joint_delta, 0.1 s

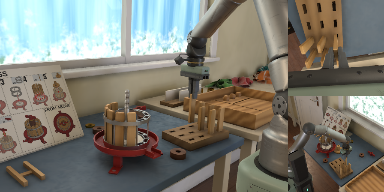R joints 123 27 9 102 -5 52 -106, -184 -456 165, 0 0 -100, -11 -99 0, 9. Torso joints 489. Base. Camera 787 207 434, -70 -67 -23, -70 71 3

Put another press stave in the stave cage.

R476459506521506519523491 B500500500
